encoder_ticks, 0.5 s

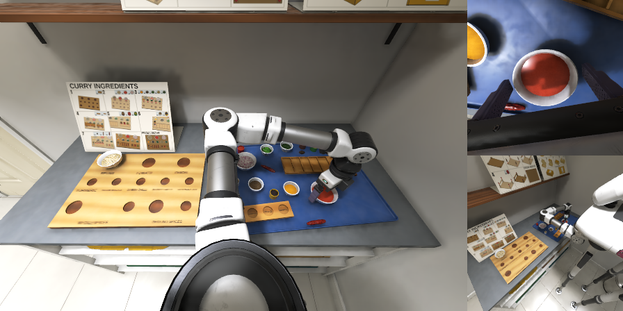R joints -11 95 93 114 87 86 48, 556 -324 43, 1 0 -100, 49 -87 0, 108. Torso joints 645. Base. Head 0 48. Camera 249 0 575, 67 0 -74, 0 -100 0
1923,3124,3105,3344,3041,3022,2591,108,645,0,0,2048,2048,2594

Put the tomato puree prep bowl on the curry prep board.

1923,3123,3107,3343,3043,3020,2590,84,645,0,0,2048,2047,2593
